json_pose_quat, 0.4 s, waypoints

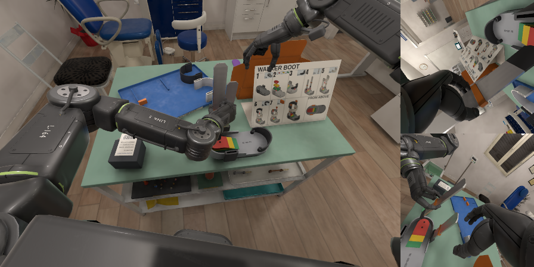R 604 -106 392, 0 1 -100, 17 99 1, 54, tips 12 6 105, 20 72 106, 5 73 105, -9 34 55, -18 33 50. L 516 0 293, 92 30 -26, -30 95 2, 35, tips 12 -13 105, 20 -60 105, 6 -60 106, -8 -36 47, -18 -35 43. Base. Head 8 54. Camera 128 9 671, 58 8 -81, 14 -99 0
{"right": {"position": [0.604, -0.106, 0.392], "rotation": [0.000, -0.085, -0.996, -0.003], "gripper": 0.054, "thumb": [0.012, 0.006, 0.105], "index": [0.020, 0.072, 0.106], "middle": [0.005, 0.073, 0.105], "ring": [-0.009, 0.034, 0.055], "little": [-0.018, 0.033, 0.050]}, "left": {"position": [0.516, 0.000, 0.293], "rotation": [0.599, -0.118, 0.786, 0.100], "gripper": 0.035, "thumb": [0.012, -0.013, 0.105], "index": [0.020, -0.060, 0.105], "middle": [0.006, -0.060, 0.106], "ring": [-0.008, -0.036, 0.047], "little": [-0.018, -0.035, 0.043]}, "base": [0.000, 0.000, 0.000], "head": [0.138, 0.943]}

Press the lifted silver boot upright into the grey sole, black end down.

{"right": {"rotation": [-0.001, -0.086, -0.996, -0.002], "thumb": [0.013, 0.005, 0.105]}, "left": {"position": [0.464, -0.077, 0.282], "rotation": [0.657, -0.109, 0.739, 0.105], "gripper": 0.020, "thumb": [0.013, -0.036, 0.100], "index": [0.019, -0.049, 0.102], "middle": [0.005, -0.050, 0.102]}}
